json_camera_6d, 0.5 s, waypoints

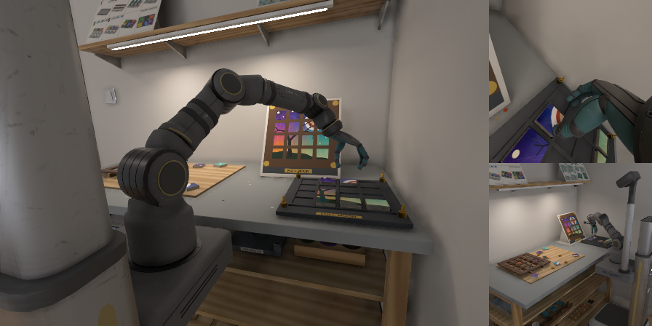R 332 6 771, 6 97 22, 94 2 -33, 50, tips 12 8 104, 18 70 106, 3 70 105. Base. Camera 273, -6 -97 -22
{"arm": {"position": [0.332, 0.006, 0.771], "rotation": [0.324, -0.229, 0.918, 0.944, 0.020, -0.328], "gripper": 0.050, "thumb": [0.012, 0.008, 0.104], "index": [0.018, 0.070, 0.106], "middle": [0.003, 0.070, 0.105]}, "base": [0.000, 0.000, 0.000]}

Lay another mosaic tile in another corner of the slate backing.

{"arm": {"position": [0.332, 0.006, 0.771], "rotation": [0.324, -0.228, 0.918, 0.944, 0.019, -0.328], "gripper": 0.050, "thumb": [0.012, 0.007, 0.105], "index": [0.018, 0.070, 0.106], "middle": [0.003, 0.070, 0.105]}, "base": [0.006, 0.081, 0.000]}
